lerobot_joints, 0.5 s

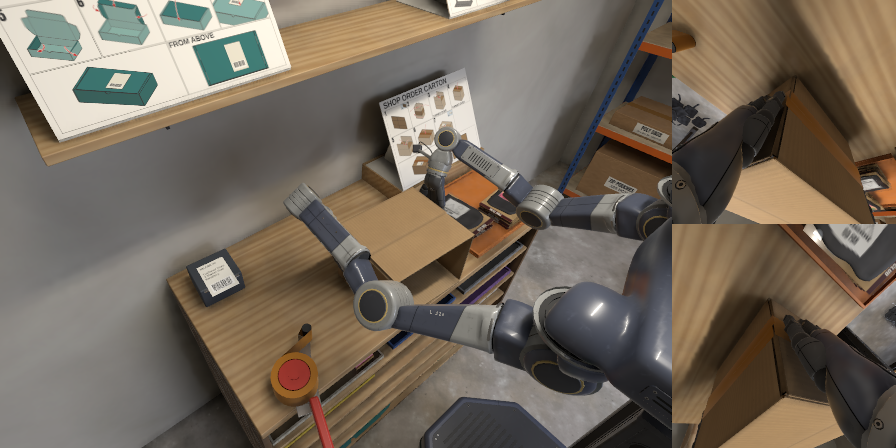R joints 7 61 -25 47 57 -108 120, 586 -40 147, -4 92 -38, -29 -38 -88, 28, tips 55 104 74, 26 141 99, 4 151 104, -18 143 100, -40 123 85. L joints 17 73 -43 30 72 -108 99, 601 139 155, -17 -91 -37, 21 -40 89, 29, tips 56 -104 75, 26 -142 98, 4 -152 104, -18 -144 99, -40 -122 85. Torso joints 600. Base. Camera 74 647 932, 55 -45 -70, -63 -78 0
{"right_j1.pos": 7.3, "right_j2.pos": 61.0, "right_j3.pos": -24.8, "right_j4.pos": 47.1, "right_j5.pos": 57.1, "right_j6.pos": -108.1, "right_j7.pos": 120.2, "right_grip.pos": 29, "right_thumb_x.pos": 55.3, "right_thumb_y.pos": 103.6, "right_thumb_z.pos": 74.2, "right_index_x.pos": 26.5, "right_index_y.pos": 141.3, "right_index_z.pos": 99.2, "right_middle_x.pos": 3.8, "right_middle_y.pos": 151.1, "right_middle_z.pos": 104.1, "right_ring_x.pos": -17.9, "right_ring_y.pos": 142.7, "right_ring_z.pos": 99.9, "right_little_x.pos": -40.1, "right_little_y.pos": 122.9, "right_little_z.pos": 85.4, "left_j1.pos": 17.5, "left_j2.pos": 72.8, "left_j3.pos": -43.0, "left_j4.pos": 29.8, "left_j5.pos": 72.3, "left_j6.pos": -108.2, "left_j7.pos": 98.7, "left_grip.pos": 30, "left_thumb_x.pos": 55.8, "left_thumb_y.pos": -103.6, "left_thumb_z.pos": 74.9, "left_index_x.pos": 26.1, "left_index_y.pos": -142.5, "left_index_z.pos": 98.2, "left_middle_x.pos": 4.0, "left_middle_y.pos": -151.9, "left_middle_z.pos": 103.6, "left_ring_x.pos": -17.7, "left_ring_y.pos": -144.2, "left_ring_z.pos": 98.8, "left_little_x.pos": -40.0, "left_little_y.pos": -122.4, "left_little_z.pos": 85.4, "t1.pos": 599.5, "forward.pos": 0.0, "left.pos": 0.0, "turn_left.pos": 0.0}

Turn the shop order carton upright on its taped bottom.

{"right_j1.pos": 15.4, "right_j2.pos": 48.5, "right_j3.pos": -27.2, "right_j4.pos": 74.1, "right_j5.pos": 53.1, "right_j6.pos": -103.6, "right_j7.pos": 119.0, "right_grip.pos": 31, "right_thumb_x.pos": 54.9, "right_thumb_y.pos": 103.9, "right_thumb_z.pos": 74.3, "right_index_x.pos": 26.6, "right_index_y.pos": 143.3, "right_index_z.pos": 97.3, "right_middle_x.pos": 4.1, "right_middle_y.pos": 153.0, "right_middle_z.pos": 102.2, "right_ring_x.pos": -17.8, "right_ring_y.pos": 144.5, "right_ring_z.pos": 98.0, "right_little_x.pos": -40.1, "right_little_y.pos": 122.8, "right_little_z.pos": 85.5, "left_j1.pos": 30.9, "left_j2.pos": 60.2, "left_j3.pos": -41.4, "left_j4.pos": 59.9, "left_j5.pos": 69.9, "left_j6.pos": -102.6, "left_j7.pos": 99.9, "left_grip.pos": 30, "left_thumb_x.pos": 56.4, "left_thumb_y.pos": -103.9, "left_thumb_z.pos": 74.8, "left_index_x.pos": 26.9, "left_index_y.pos": -142.5, "left_index_z.pos": 97.4, "left_middle_x.pos": 4.6, "left_middle_y.pos": -152.0, "left_middle_z.pos": 103.5, "left_ring_x.pos": -17.6, "left_ring_y.pos": -145.2, "left_ring_z.pos": 98.0, "left_little_x.pos": -40.0, "left_little_y.pos": -122.5, "left_little_z.pos": 86.0, "t1.pos": 598.8, "forward.pos": -0.1, "left.pos": -0.1, "turn_left.pos": 0.0}
